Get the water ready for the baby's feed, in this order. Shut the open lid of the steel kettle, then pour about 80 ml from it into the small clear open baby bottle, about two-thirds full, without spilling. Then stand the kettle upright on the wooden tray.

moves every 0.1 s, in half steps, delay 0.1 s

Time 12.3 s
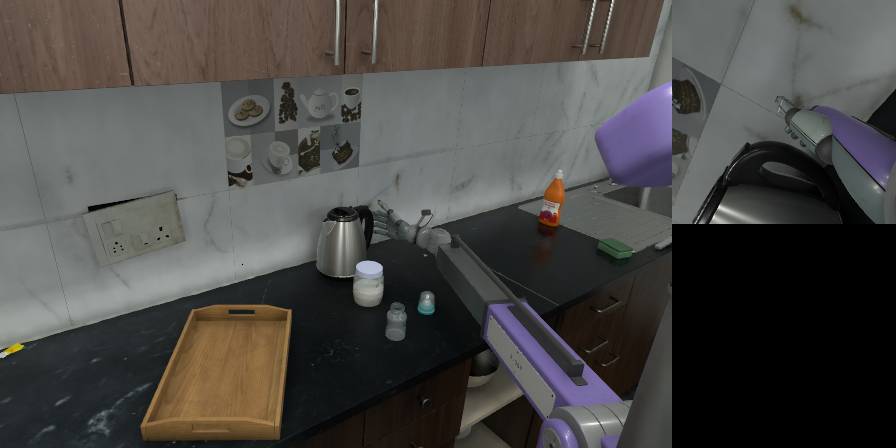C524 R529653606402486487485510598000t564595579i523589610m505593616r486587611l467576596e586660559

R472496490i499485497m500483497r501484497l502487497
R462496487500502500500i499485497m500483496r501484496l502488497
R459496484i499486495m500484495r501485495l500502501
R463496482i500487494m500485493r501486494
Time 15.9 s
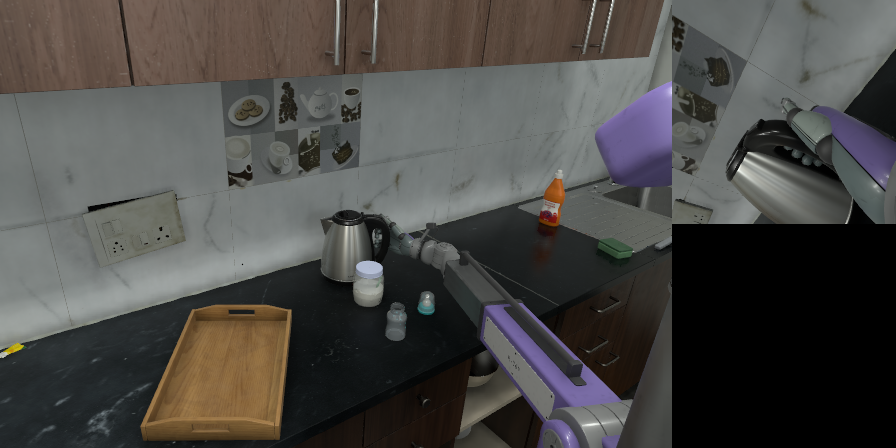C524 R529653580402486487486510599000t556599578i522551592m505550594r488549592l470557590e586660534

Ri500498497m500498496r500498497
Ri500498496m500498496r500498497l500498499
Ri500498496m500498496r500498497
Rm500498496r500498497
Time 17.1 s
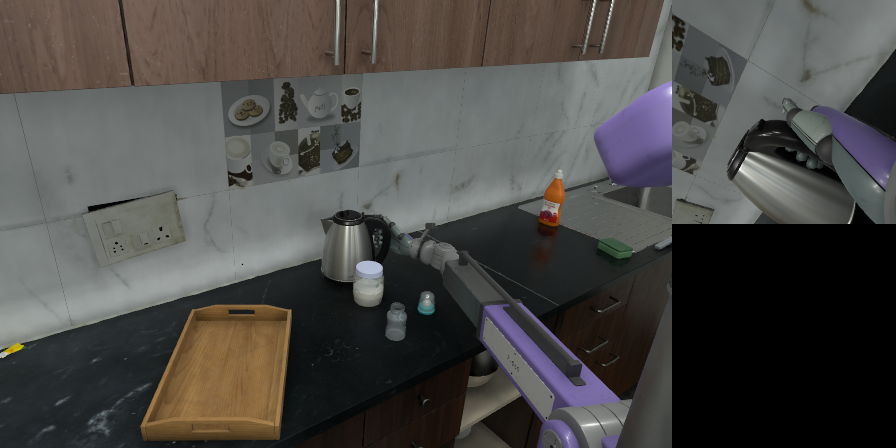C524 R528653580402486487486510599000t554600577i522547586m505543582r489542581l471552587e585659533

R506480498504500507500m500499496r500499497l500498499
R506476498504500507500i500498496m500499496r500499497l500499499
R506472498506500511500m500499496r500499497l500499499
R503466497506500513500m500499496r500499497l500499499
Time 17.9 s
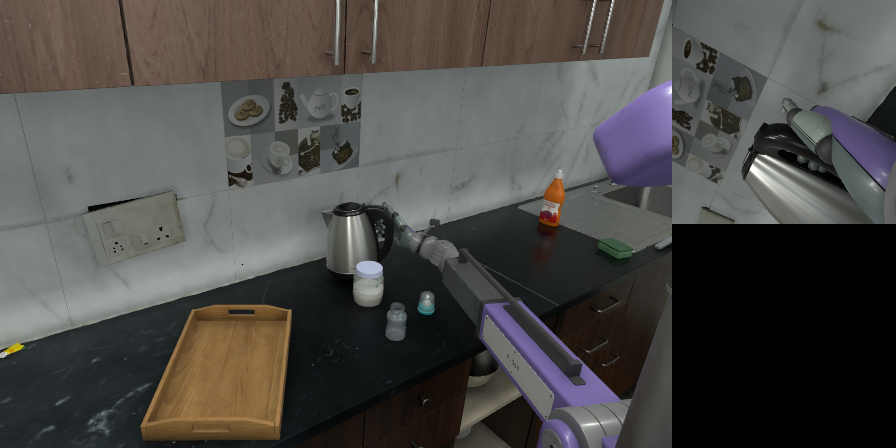C524 R529641579405473487486500599000t554600577i522547589m505540579r489539577l472545580e585658533

R501446497504500511500m500499496r500499497
R501456497r500499497
R501474497m500499496r500499497l500499498
Rr500499497
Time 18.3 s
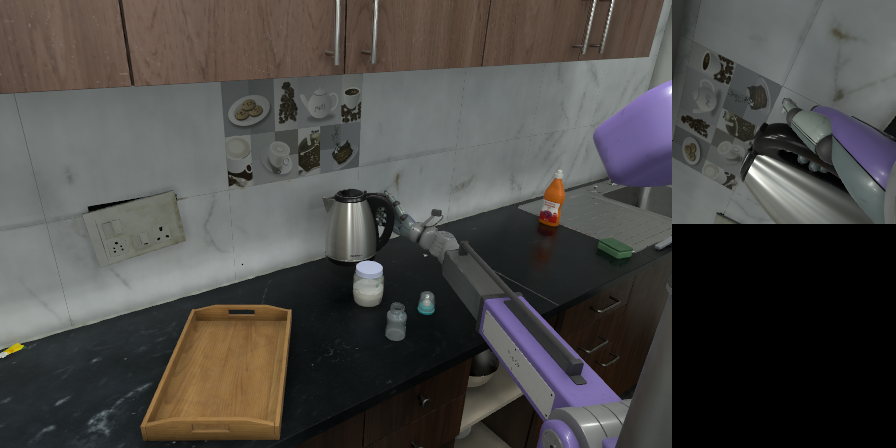C524 R530632579406470486486498599000t554600577i521547589m505539578r489537575l472544578e584651534

Rm500499496r500499497
Rr500499497l500499498
R499492498500500506500m500499496r500499497
R499492498501500508500r500499497
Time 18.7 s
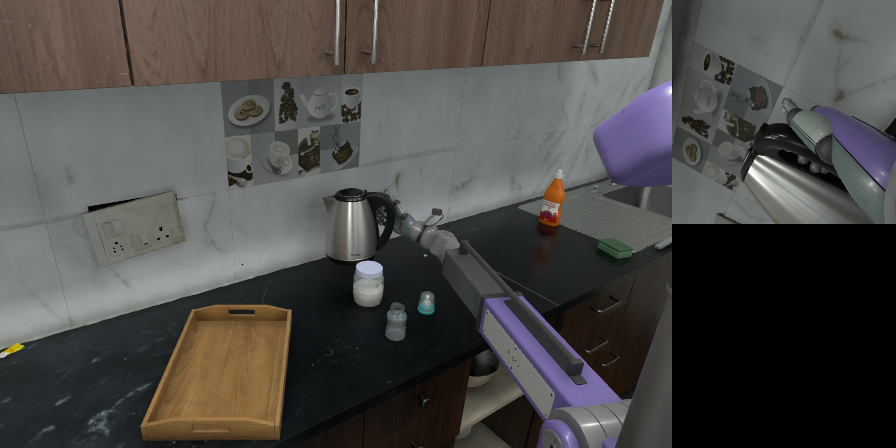C524 R530632579406470486486498599000t554600577i521547589m505539578r489535574l472543575e584651534

Rr500499497l500499498
Rm500499496r500500497
Rr500500497
R509484501501502504500r500500497l500499498
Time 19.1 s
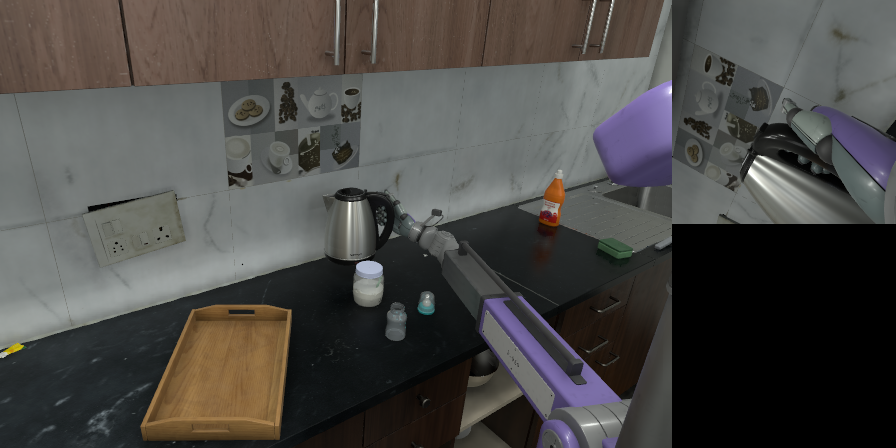C524 R530631579406468486486497599000t554600577i521547589m505538578r489534572l472542573e584651534

R523470512504502499500
R543452516506502494500r500500497
R561438512507502487500m500499496r500500497l500499498
R574432495505502484500
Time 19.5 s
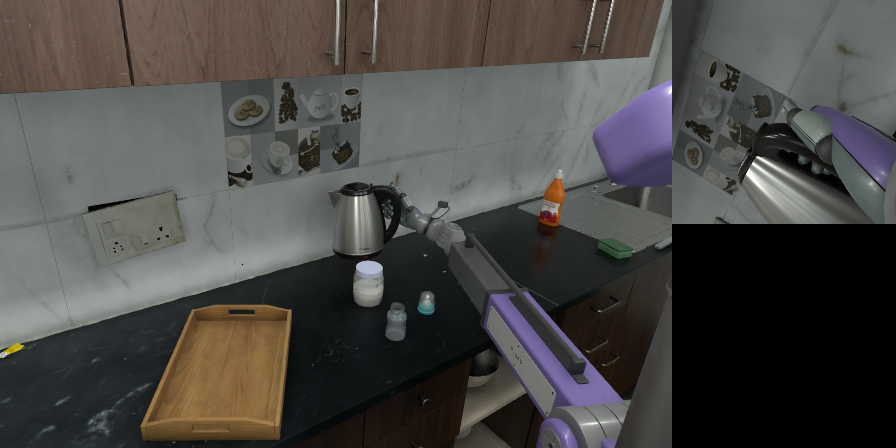C524 R536626582404474487487495599000t554600577i521547589m505538578r489534571l472541572e588646536

R578432475503500482500r500500497
R578440454500496481500m500499495
R575450439500494481500r500500497
R569462428502494480500
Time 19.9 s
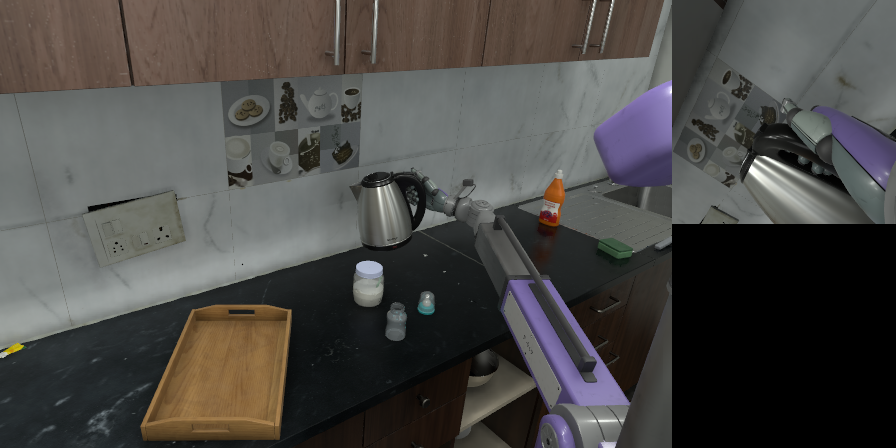C524 R550615578402487486487495599000t554600577i521547589m505538578r489533570l472540571e604630532

R563470421503492482500r500500497
R558476417503492482500r500500497
R554482412502490480500
R551486410502490480500r500500497l500499498
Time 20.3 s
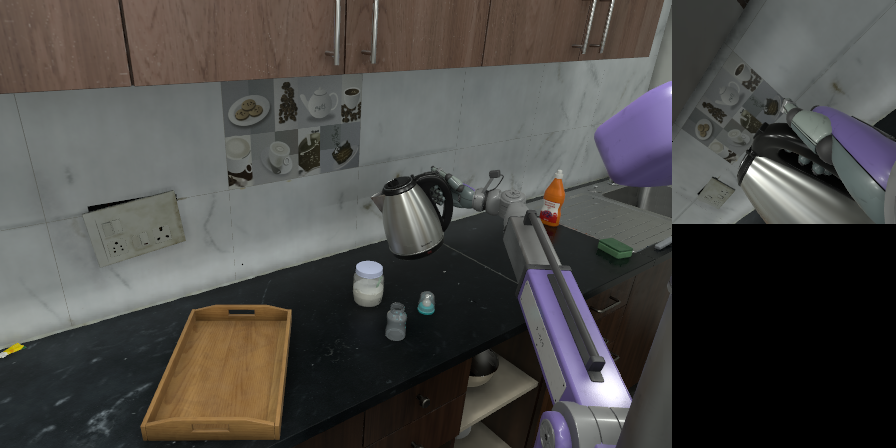C524 R565610560402505482481497598000t554600577i521546588m505537577r489533570l472540571e617619519

R549490409503490482500
R544496406505488482500
R540502408504488480500r500500497
R536510407504488480500
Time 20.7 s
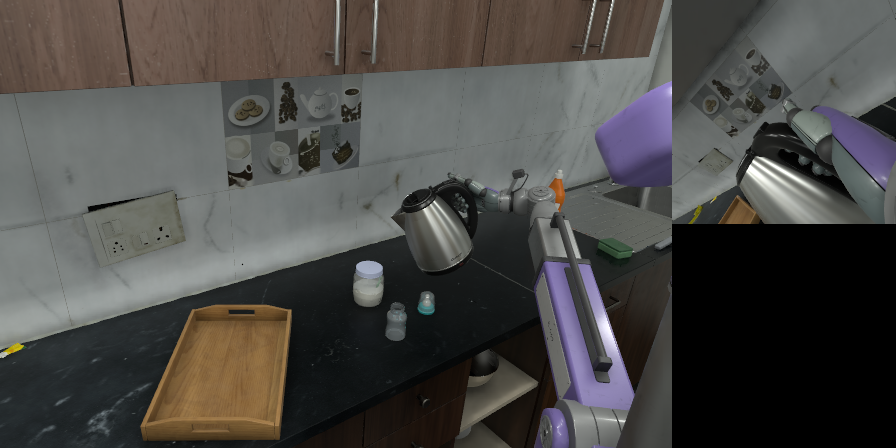C524 R575611540405520476475498597000t554600577i521546588m505537577r489532569l472539570e626613504

R529518405502486480500
R517528409503486482500r500500496
R500540420503486484500
R489544438502486487500
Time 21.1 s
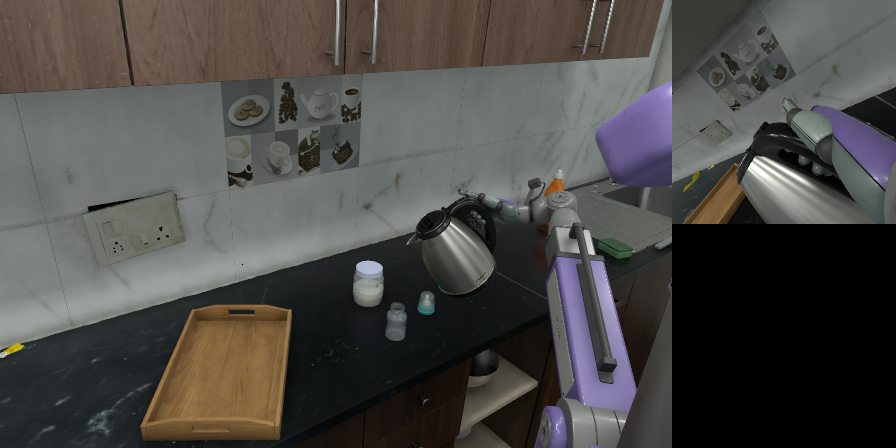C524 R580617521411533469468500595000t554600577i521546588m505537577r489532569l472539570e631612489

R484536463501488491500
R488522481501492496500m500499496
R494508494
R499498498
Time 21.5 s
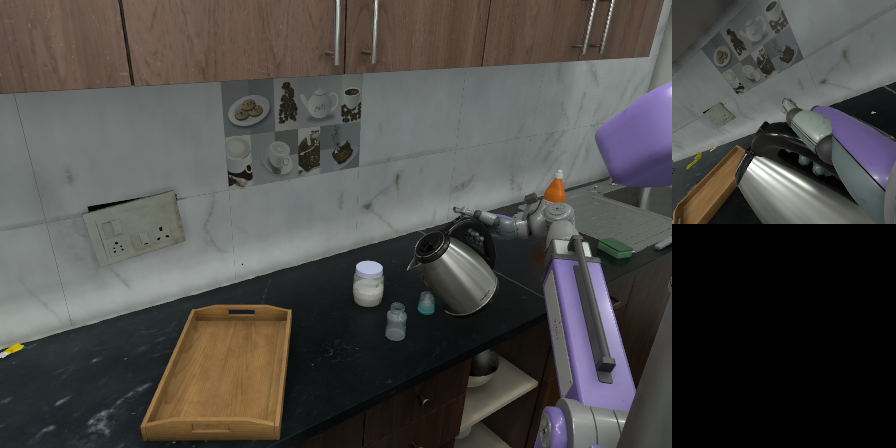C524 R578624514415538464462502592000t554600577i521546587m505537576r489532569l472539570e628617483

Rm500500495r500500496
hold
hold
R501494497499500498500
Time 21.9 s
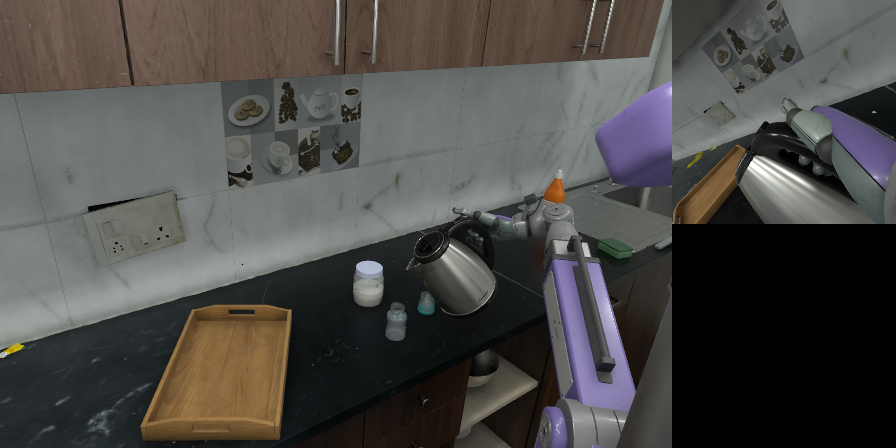C524 R578625514415538464461502592000t554600577i521546587m505537576r489532569l472539570e628617484

R499496498502500493500
R496500499505500490500
R493502498508500487500
R492504496508502485500
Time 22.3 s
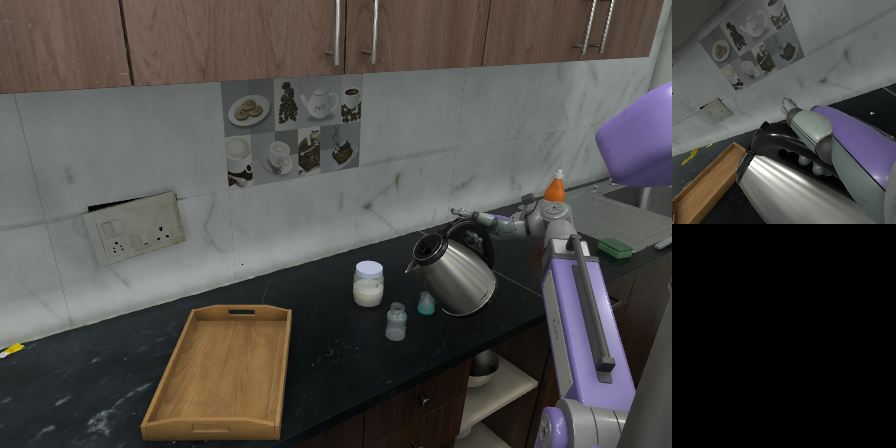C524 R577626514417543464461501592000t554600577i521546587m505537576r489532569l472539570e627616483

R492504496510502484500
R491506497510502484500
R489506497509502482500
R488508495507500483500
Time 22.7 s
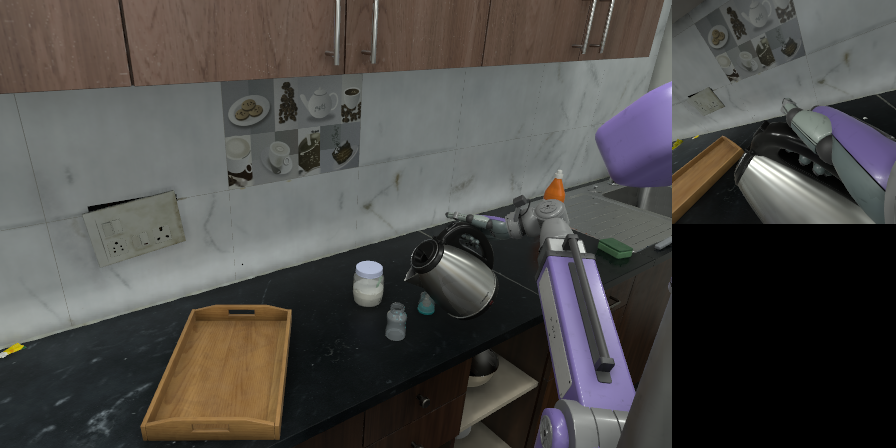C524 R575629514421553468463500593000t554600577i521546586m505537576r489532569l472539570e624615481

R490508495507500483500
R487508493507500481500i500498496
R487506493505500482500
R490506495505500484500
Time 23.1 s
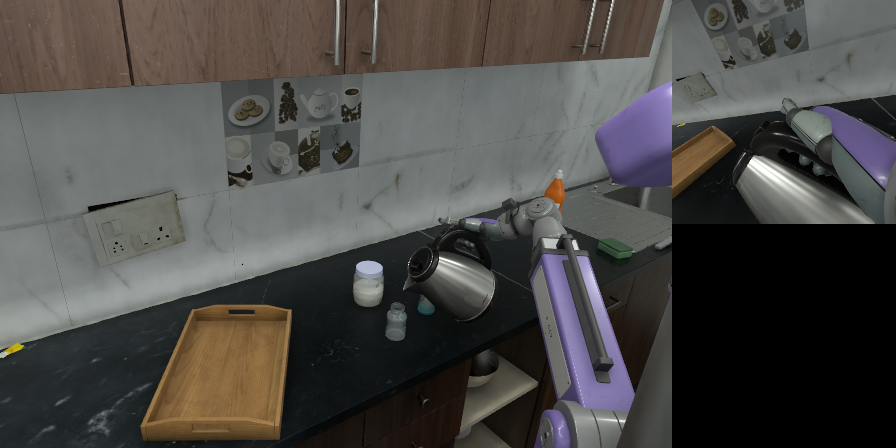C524 R572632513428563471462500593000t554600577i521545586m505536575r489532568l472539570e619613479

R495502497505500488500i500498496m500500496
R499498498
hold
R501492497501500496500i500498496
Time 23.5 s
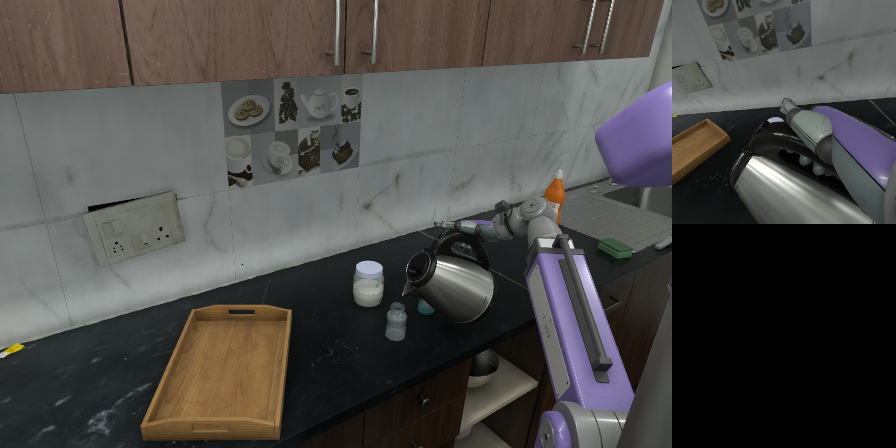C524 R571634512432568472462500593000t555600577i521545585m505536575r489532568l472539570e616613478

Rm501500496
R502492499501500496500
hold
Rt502500501i500498496
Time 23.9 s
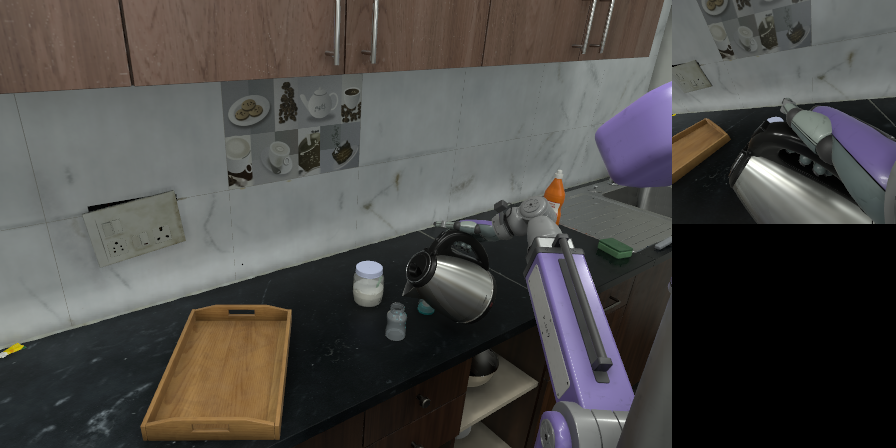C524 R570634512432568472463501593000t555600577i521544585m505536575r489532568l472539570e616612478

R503492497501500496500t504498501m500500496
Rt507497502
Rt508496502
hold
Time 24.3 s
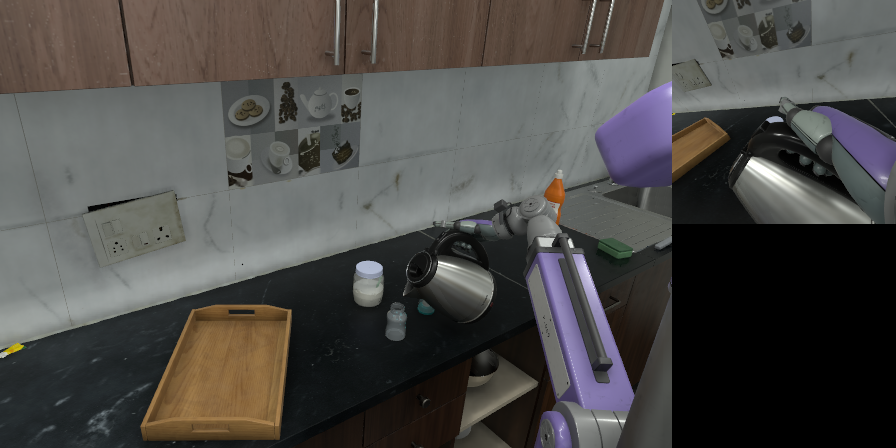C524 R571634512433569472463501593000t560598579i521543584m505536575r489532568l472539570e616612478

hold
Rm500500496
hold
hold
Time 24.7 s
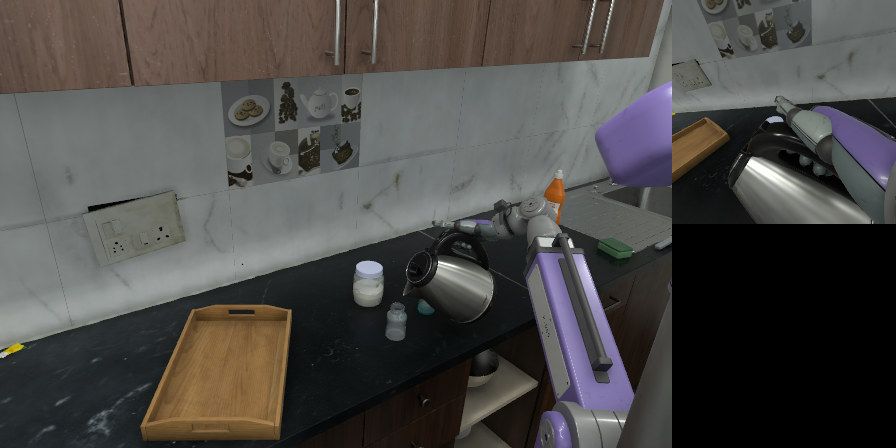C524 R571634512433569472463501593000t565595580i521543584m505536575r489532568l472539570e616612478

hold
Ri500498496
hold
hold
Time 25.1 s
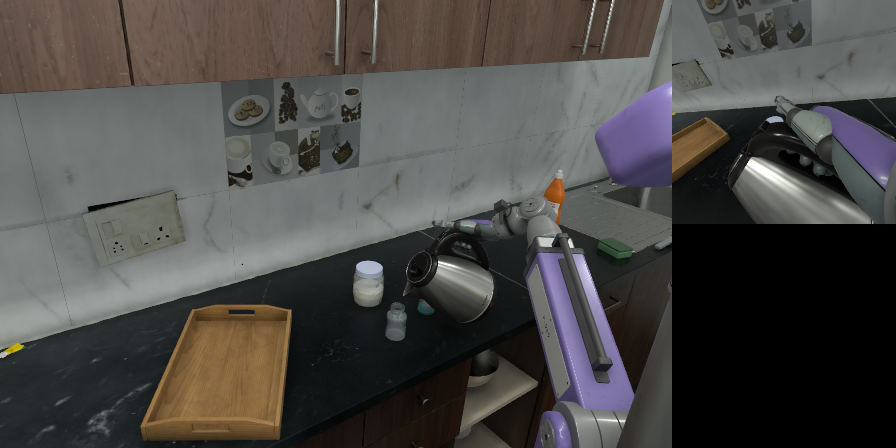C524 R571634512433569472463501593000t565595580i521543584m505536574r489532568l472539570e616612478

hold
hold
hold
hold
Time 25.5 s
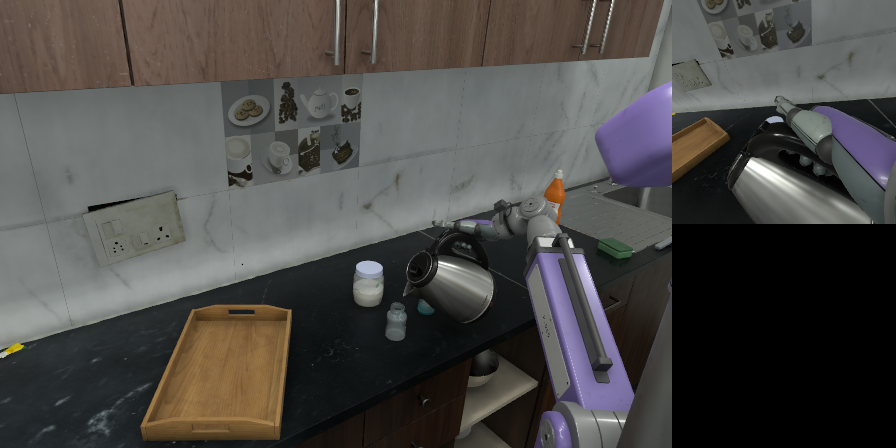C524 R571634512433569472463501593000t565595580i521543584m505536574r489532568l472539570e616612478

hold
hold
hold
R503496501505504494500
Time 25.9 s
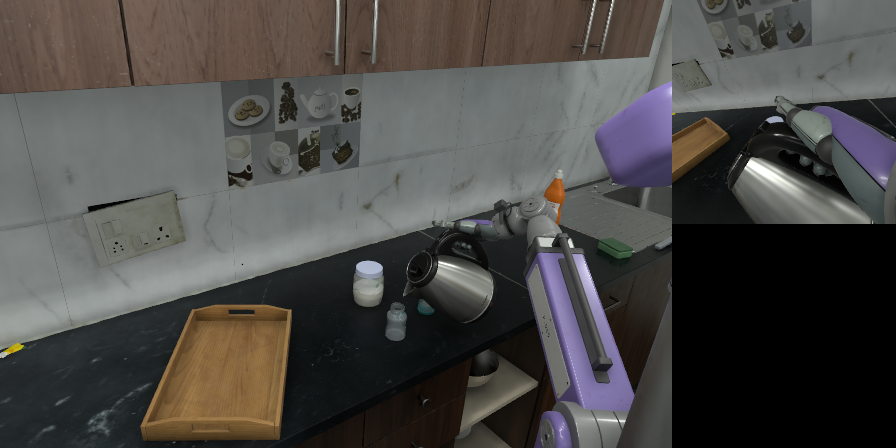C524 R571634512433569472463501593000t565595580i521543584m505536574r489532568l472539570e616612478

R501498502505508490500
R497498499505506488500
R497498497505502488500
R497496497503500491500
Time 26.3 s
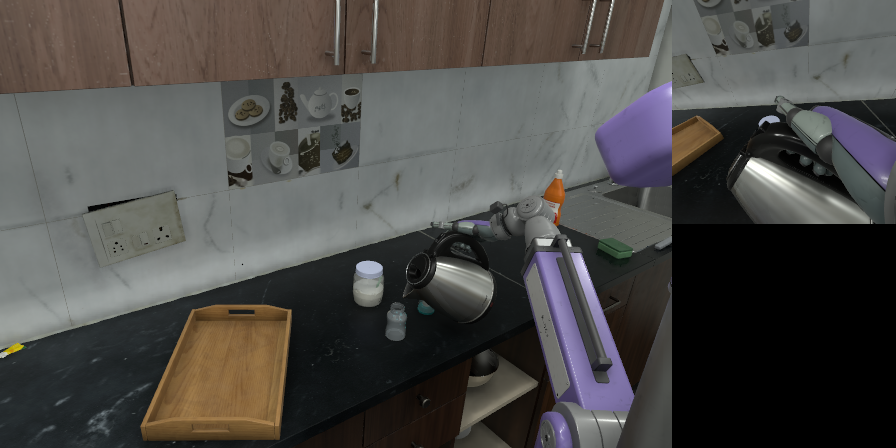C524 R570635513435572476466500594000t565595580i521543584m505536574r489532568l472539570e614612476

R497496499504500492500i500498496
R499494498502500493500
Rm500500496l500499498
R502492499
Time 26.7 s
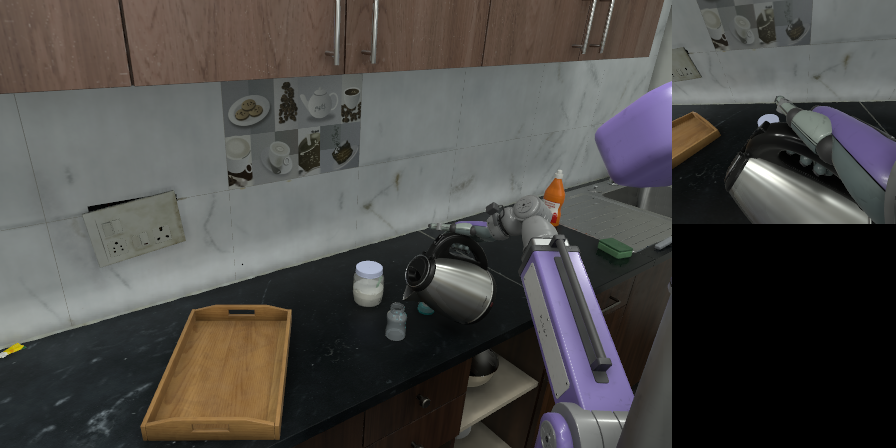C524 R569636512438575478466500594000t565595580i521542583m505535574r489532568l472539571e612611476

Ri500499496
Rm501500496
hold
hold
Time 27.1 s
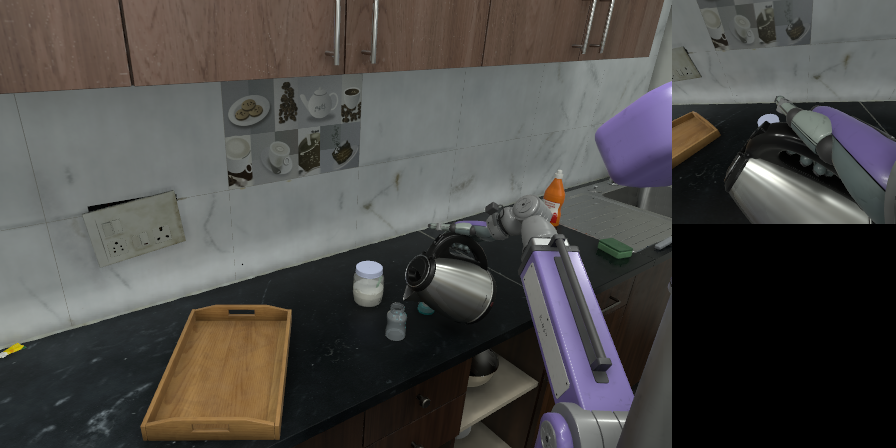C524 R569636513438575477466500594000t565595580i521542583m505535574r489532568l472539570e612611476

hold
hold
hold
hold
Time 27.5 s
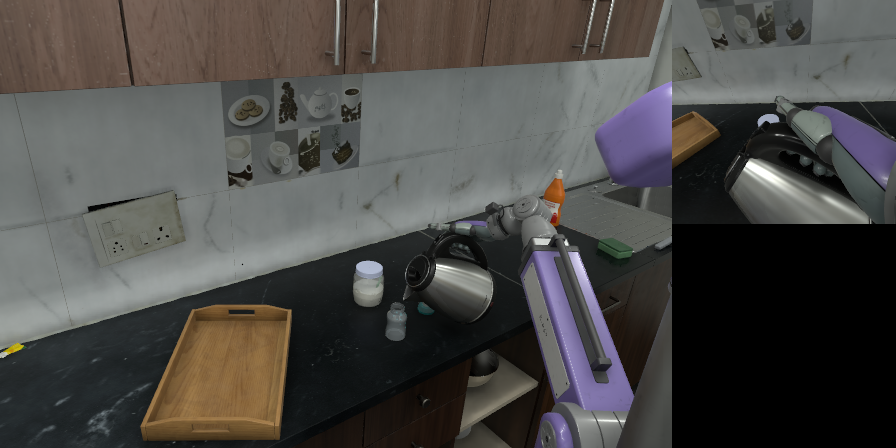C524 R569636513438575477466500594000t565595580i521542583m505535574r489532568l472539570e612611476

hold
hold
hold
R502492508500504494500
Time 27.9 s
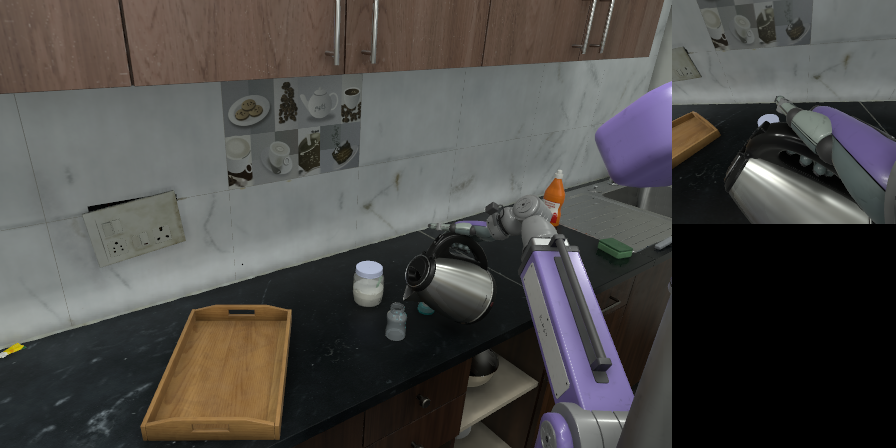C524 R569636513438575477466500594000t565595580i521542583m505535574r489532568l472539570e612611476

R500492515501508491500
R497494511503506489500
R496496501503502489500m500500496r500500497
R495494497503500489500
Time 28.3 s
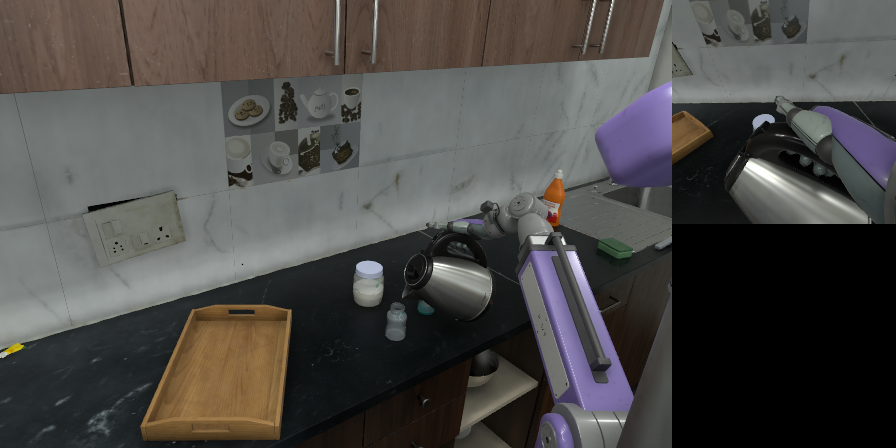C524 R569636515440578480469501595000t565595580i521542583m505535574r489531568l472539570e610610477

R496492495503500491500
R499490496
Rr500500496
hold
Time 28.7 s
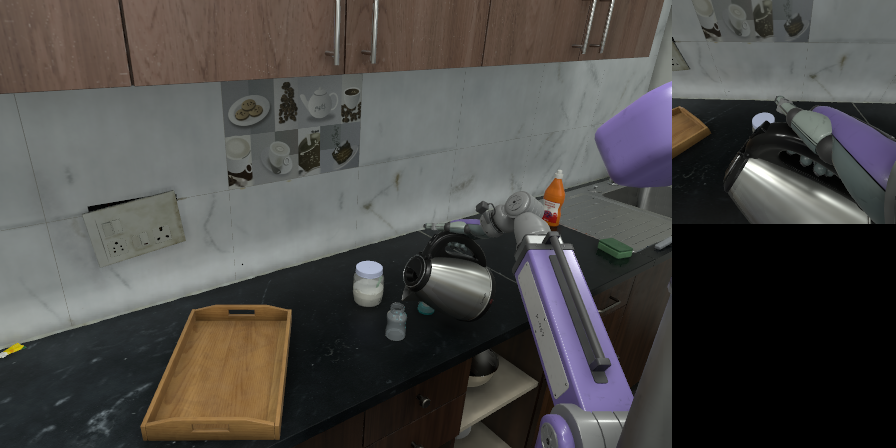C524 R568636514443580481469501595000t565595580i521542582m505535574r489531568l472539570e608609476

Rm500500496
hold
hold
hold
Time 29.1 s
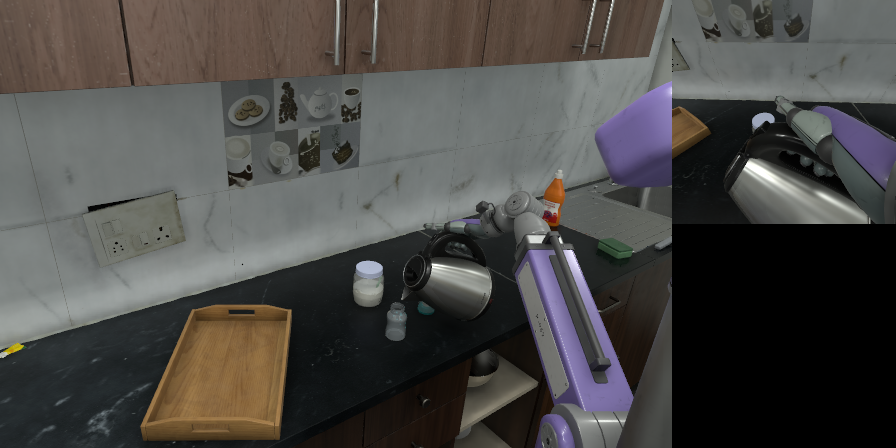C524 R568636514443580481469501595000t565595580i521542582m505535574r489531567l472539570e608609476

hold
hold
hold
hold
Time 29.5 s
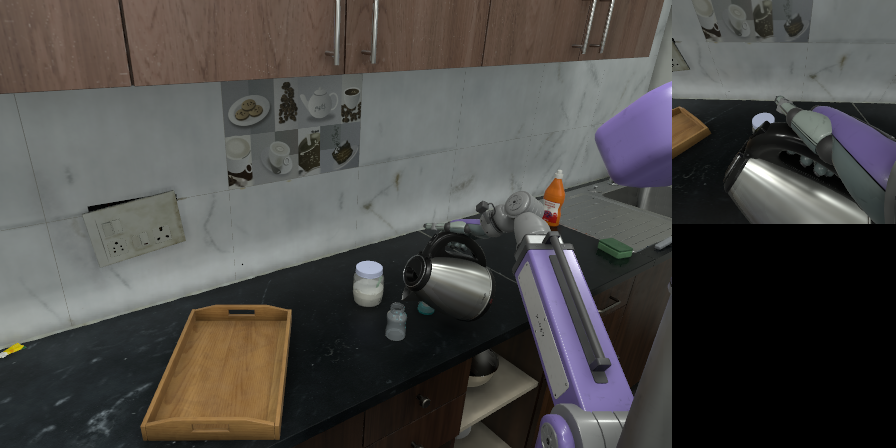C524 R568636514443580481470501595000t565595580i521542582m505535573r489531567l472539570e608609476

hold
hold
hold
hold
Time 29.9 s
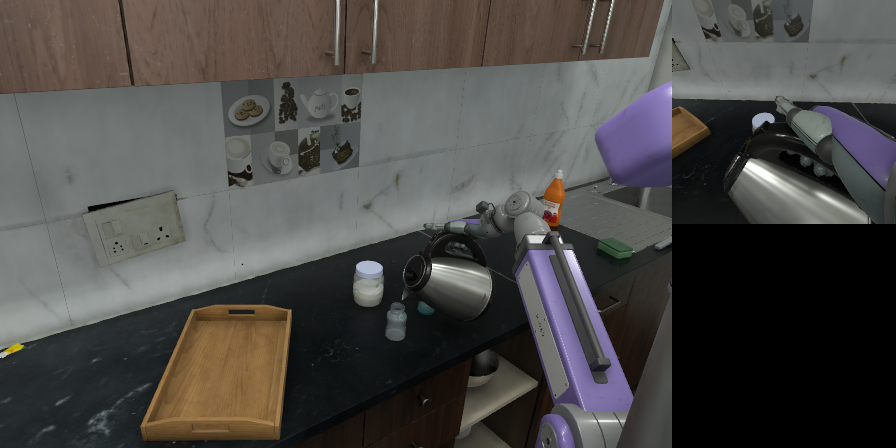C524 R568636514443580481469501595000t565595580i521542582m505535573r489531567l472539570e608609476

hold
hold
hold
hold
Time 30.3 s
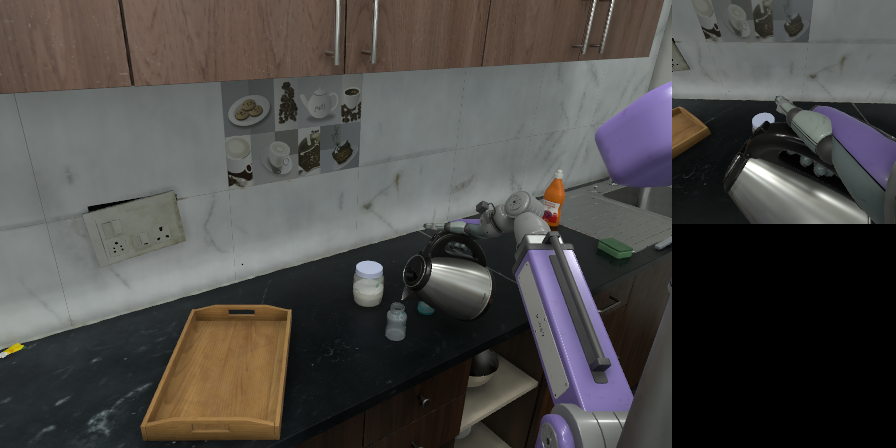C524 R568636514443580481469501595000t565595580i521542582m505535573r489531567l472539570e608609476

hold
hold
hold
hold
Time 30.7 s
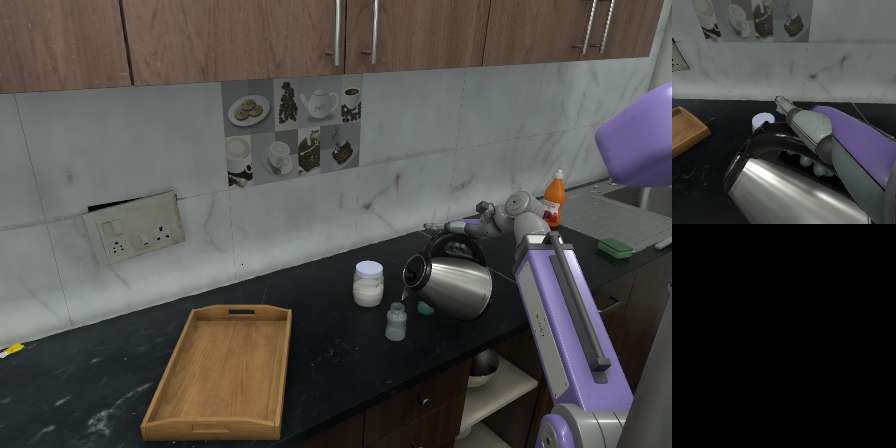C524 R568636514443580481469501595000t565595580i521542582m505535573r489531567l472539570e608609476

hold
hold
R499490498500500494500
R497490497499500492500
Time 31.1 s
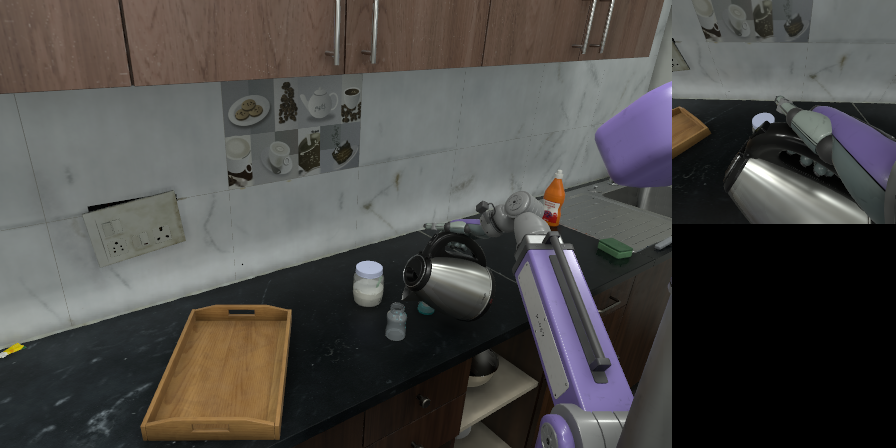C524 R568636514443580481470501595000t565595580i521542582m505535573r489531567l472539570e608609476

R495488497501500491500
R495488497501500491500
R497488497501500491500
R501490497502500493500
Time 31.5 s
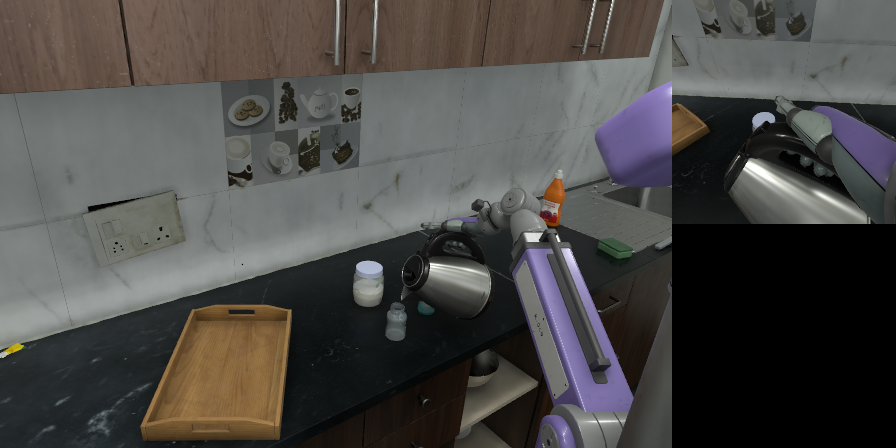C524 R566636514446582481470502595000t565595580i521542582m505535573r489531567l472539570e606608476

R501490497
hold
hold
hold
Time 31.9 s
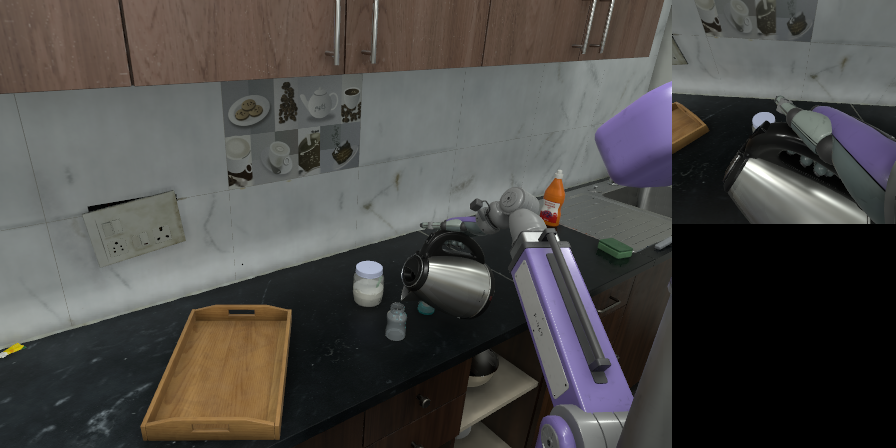C524 R566635514447583482470502595000t565595580i521542582m505535573r489531567l472539570e605607475

hold
hold
hold
R502490499503500495500
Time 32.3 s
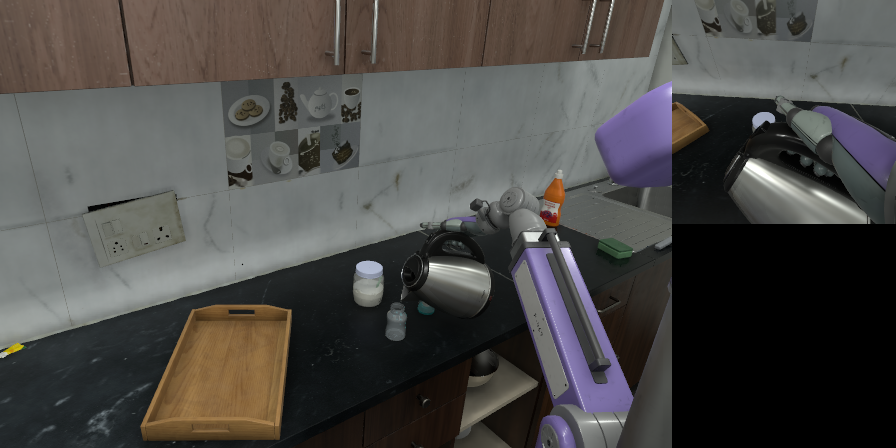C524 R566635514447583482470502595000t565595580i521542582m505535573r489531567l472539570e605607475

R501488497502498493500
R501488497
R499490498502500493500
R499490498
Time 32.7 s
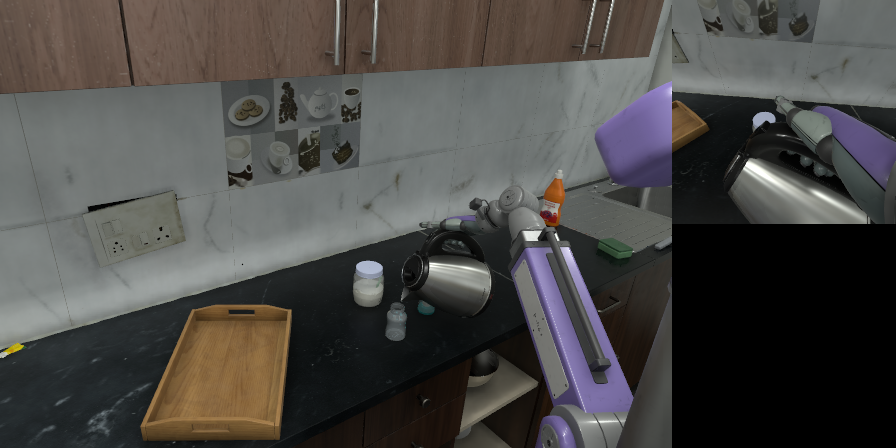C524 R566635514448583482469501595000t565595580i521542582m505535573r489531567l472539570e605606475

R499490498502500493500
R501490497
hold
hold
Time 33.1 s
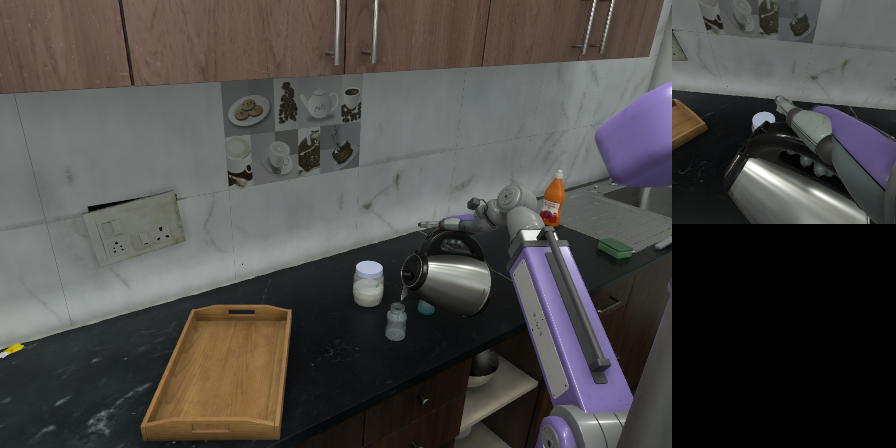C524 R565634514449584482469501595000t565595580i521542582m505535573r489531567l472539570e604606475

hold
hold
Ri500499496
hold
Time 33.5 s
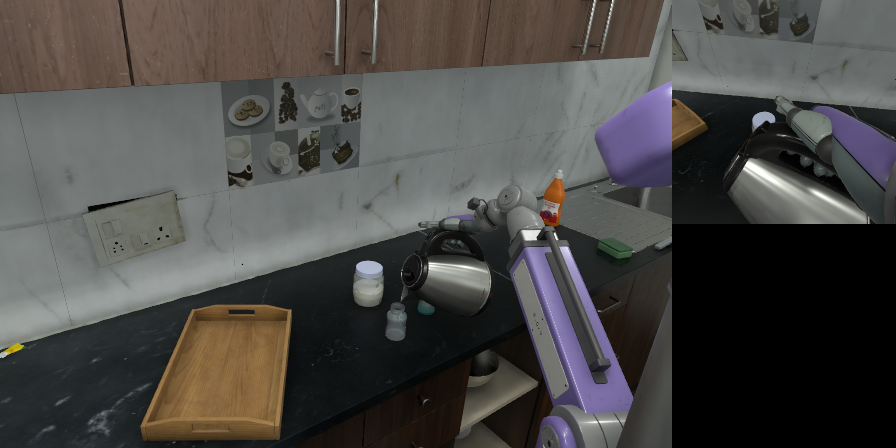C524 R565634514449584482469501595000t565595580i521542582m505535573r489531567l472539570e604606475

hold
hold
R502490499500500494500
R499490498
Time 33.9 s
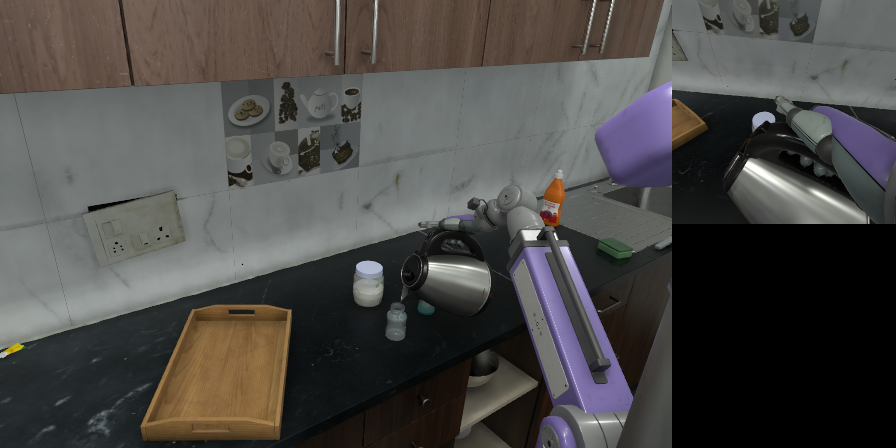C524 R565634514450585482469501595000t565595580i521542582m505535573r489531567l472539570e604606475

R499490498502500493500
hold
R502490499
R501490497503500495500
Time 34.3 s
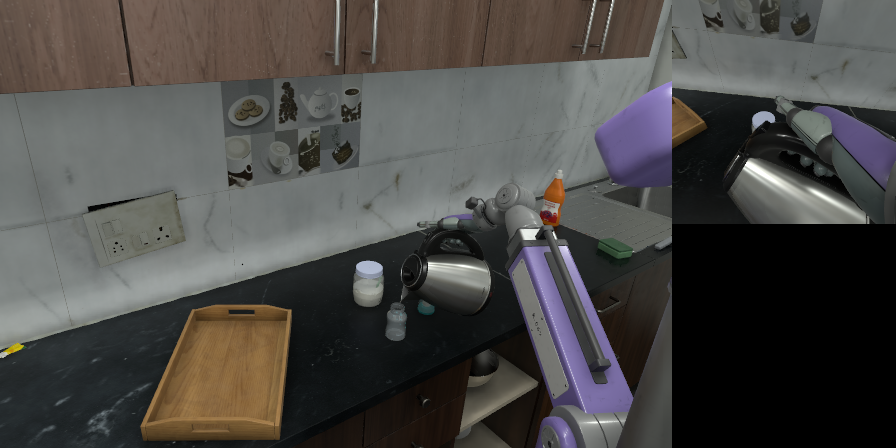C524 R565634514451585483469502595000t565595580i521542582m505535573r489531567l472539570e603605475

R501490497
hold
hold
hold
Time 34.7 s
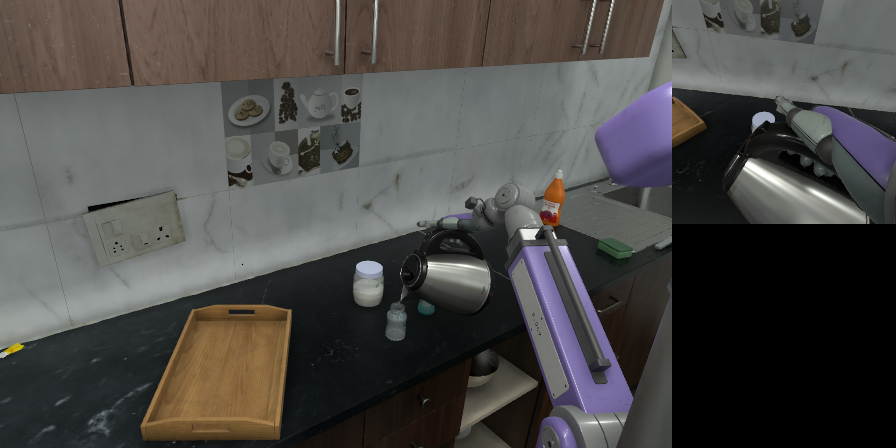C524 R565634514451586483469501595000t565595580i521542582m505535573r489531567l472539570e603605474

hold
hold
hold
R502492499500500494500
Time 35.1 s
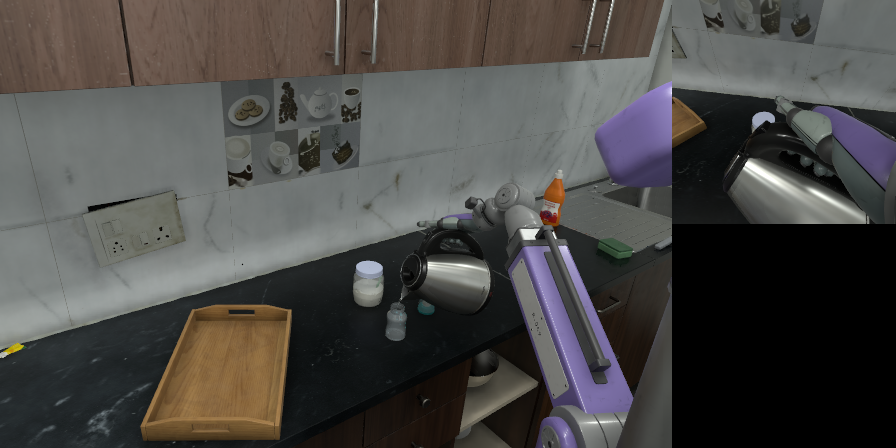C524 R565634514451586483469501595000t565595580i521542582m505535573r489531567l472539570e603605474

hold
R501490497502500493500
R501490497
R501490497
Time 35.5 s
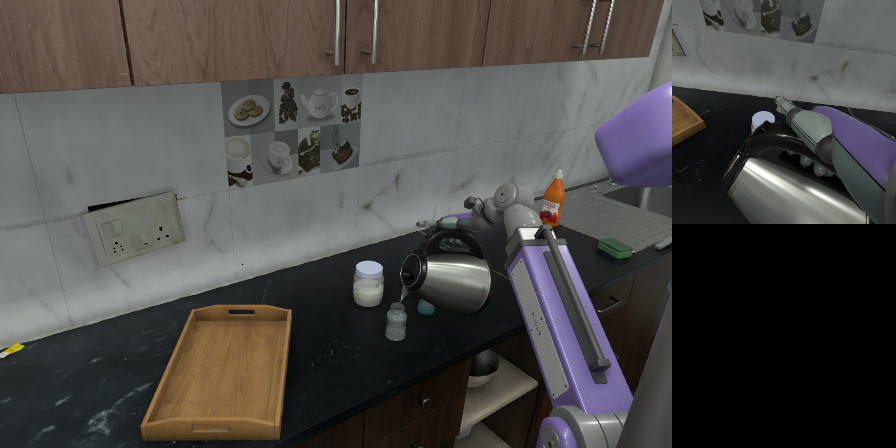C524 R564634513453587484469501595000t565595580i521542582m505535573r489531567l472539570e602604474

R499490498502500493500
hold
hold
R501490497
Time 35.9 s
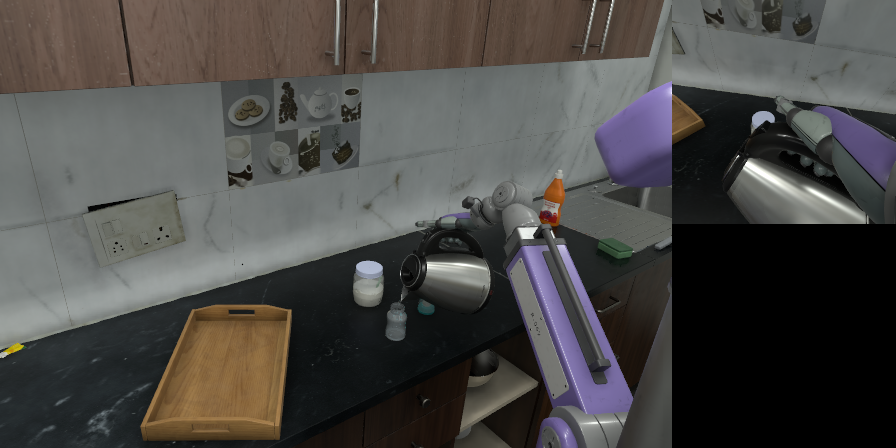C524 R564634513454587484469501595000t565595580i521542582m505535573r489531567l472539570e601604474

hold
hold
hold
hold
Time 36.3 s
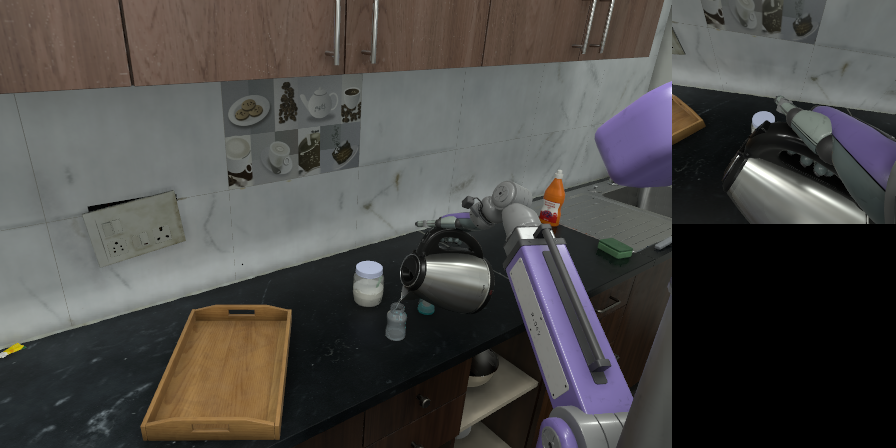C524 R564633513454587484469501595000t565595580i521542582m505535573r489531567l472539570e601603474

hold
hold
hold
R502492499500502494500
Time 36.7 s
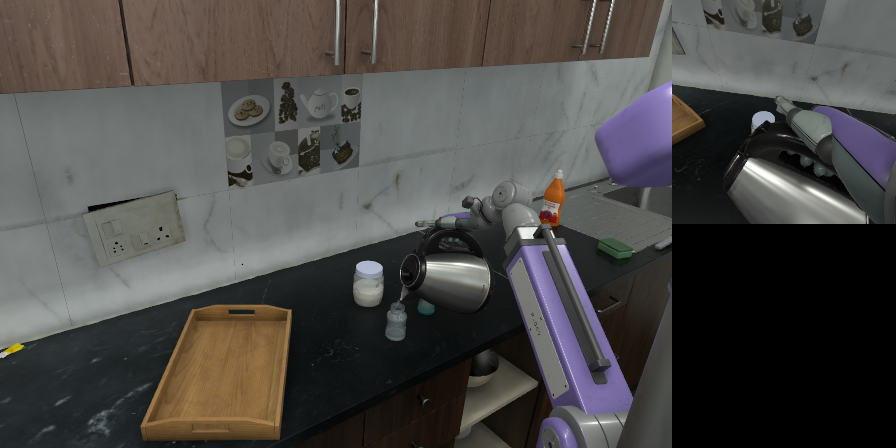C524 R564633513454587484469501595000t565595580i521542582m505535573r489531567l472539570e601603474

hold
hold
hold
R502490499
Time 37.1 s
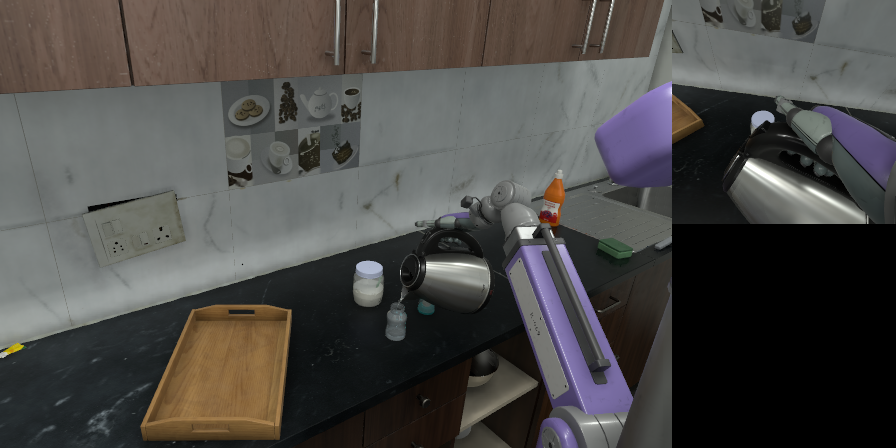C524 R564633513454588484470502595000t565595580i521542582m505535573r489531567l472539570e601603474

R501490497502500493500
hold
hold
hold
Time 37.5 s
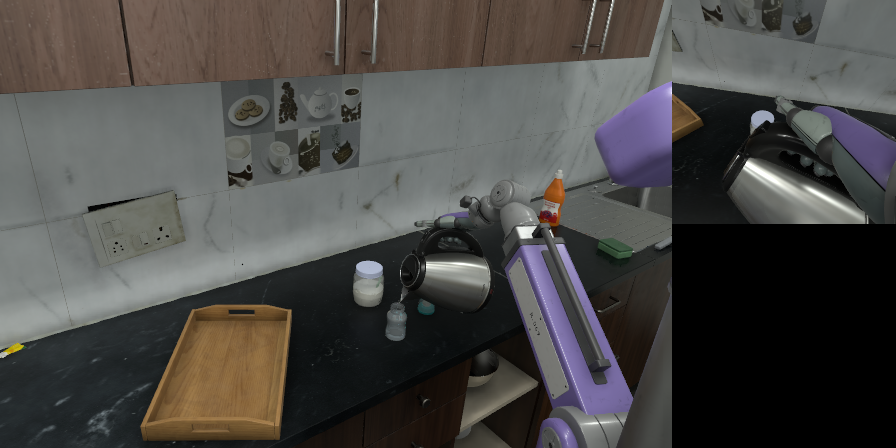C524 R564633513455588485470502595000t565595580i521542582m505535573r489531567l472539570e600603474

hold
R502492499
hold
hold
